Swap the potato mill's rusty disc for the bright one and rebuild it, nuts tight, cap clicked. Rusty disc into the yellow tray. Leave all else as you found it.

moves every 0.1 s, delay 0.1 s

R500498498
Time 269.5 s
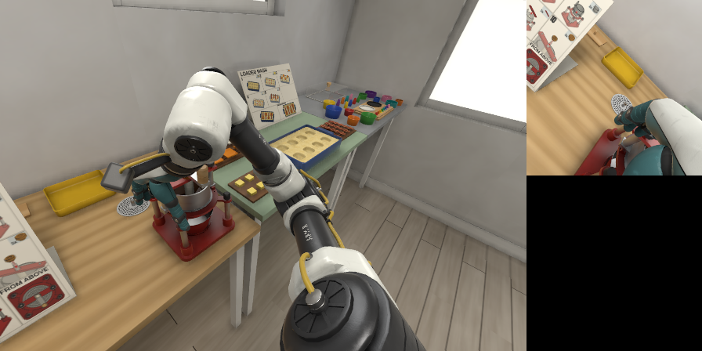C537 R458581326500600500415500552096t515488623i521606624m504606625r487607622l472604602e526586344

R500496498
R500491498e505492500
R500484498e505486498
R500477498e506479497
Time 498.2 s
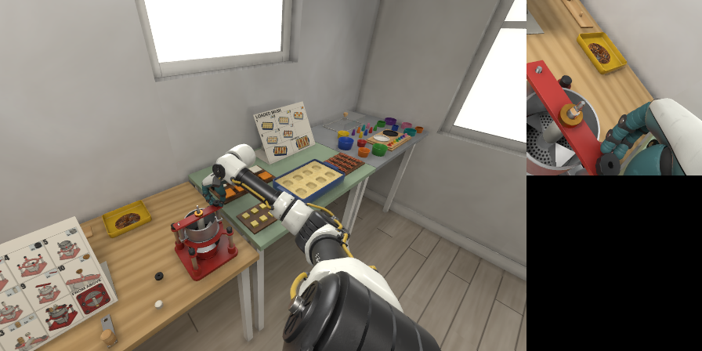C534 R457632405500600500412500548022t515525625i525560626m506564626r490540566l479539559e532602337

R501499499500545500500t501510498i499498499m500495498r500500498l500500498
R501499499500554500500t502514497i498496498m500494498r500500497
R500499499500559500500t502513496i499494498m500493497l501500497
R500499500500560499500t501514497i499493498m499492497r500500497
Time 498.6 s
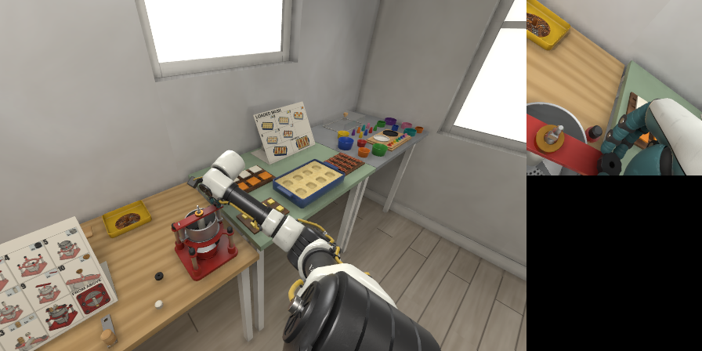C534 R457632405499600500461500592018t516528624i524560625m507564625r491540564l479539557e522612331

R500499499500561499500r500500497l501501498
R500498499500560499500l500500498
R500499498500560499500t501513496m500492497r500500497l500500498
R501499498500561499500
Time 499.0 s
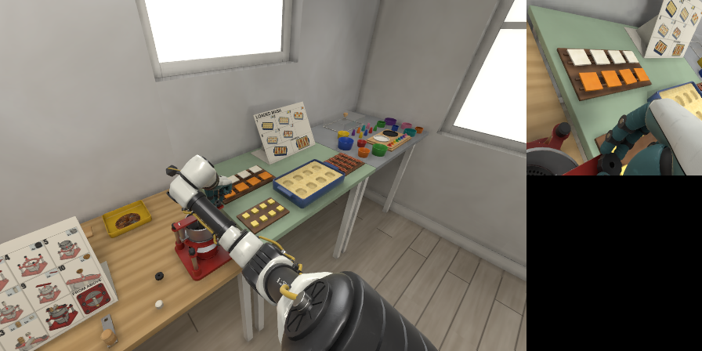C534 R458633406499600500543500590018t515528625i524560625m506564625r491540560l479540555e496614325

R501498497500556499500r499500497l500501498
R500498497499550499500
R500498497499542499500t501510498i499496499m500494498
R500498497499526499500t500503499i500499499m500498499r500500501l500499500
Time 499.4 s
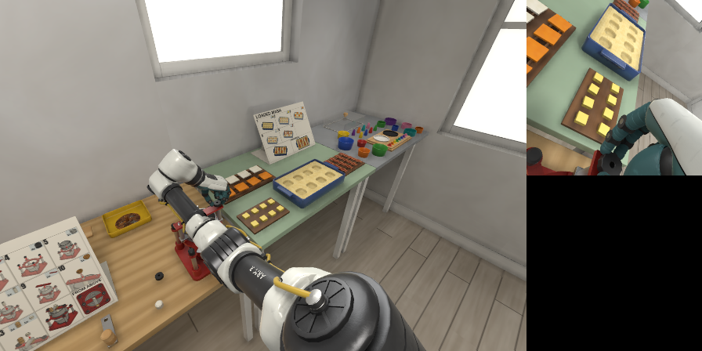C534 R458633405500600500591500542018t515529624i524560625m506564625r490540558l478541553e478600327

R500498497500508500500t500499500i500501500m500501500r501500501l500499501
R500498497500486500500t500497500i500503500m500503500
R501498498500470500500t500495500i500504500m500504500
R501499498500459500500t500493500i500510500m500506500r500500502l500500502
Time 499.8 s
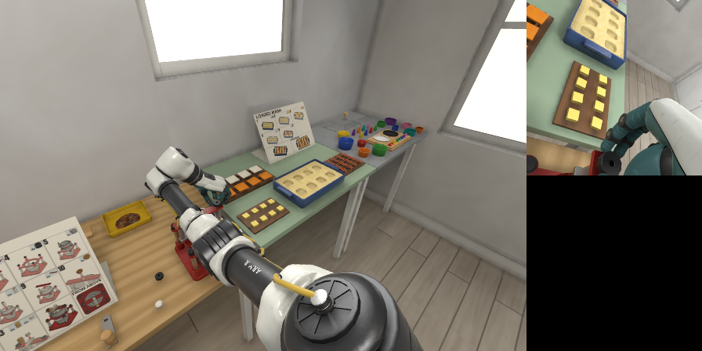C534 R458632405500600500586500551025t515526624i525564626m506567626r491540559l478540553e480603326

R501498499500450501500t500497500i499509499m500504499l500500503
R500498499500444500500i499505500m500502500r499501504l500500503
R501498499500440500500r499500504l500500503
R500498499500439500500i500499500r500500504
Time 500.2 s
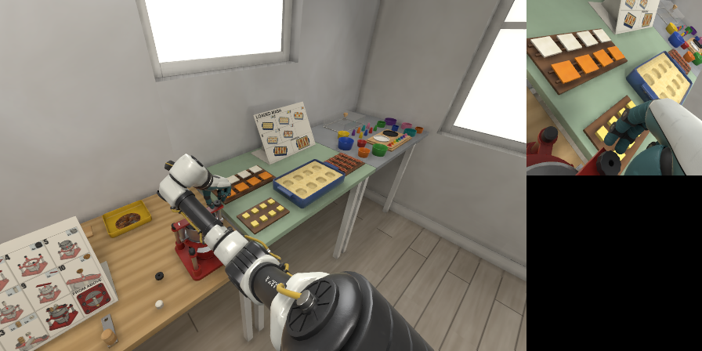C534 R458633405501600500529500596034t515522624i524572625m506571626r490540563l478540557e500615325

R500498499500440501500i500499500r500500502l501500502
R499497499500440501500r500500502
R499497498500440501500
R499497498499443501500t500504500i500495500m500494500
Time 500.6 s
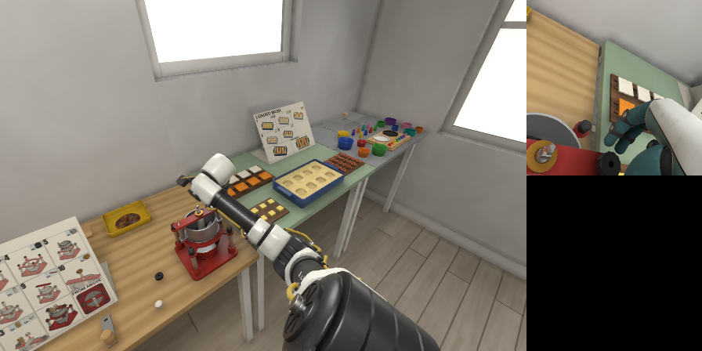C534 R457633405501600500449500586034t515522624i524571625m506571626r490540566l479540559e525611332

R500498499499447501500
R500497500499457501500t500504500i500495500m500494499
R500497500500475502500t500504500i500495500m500494499
Rt499499500i500495500m500495500
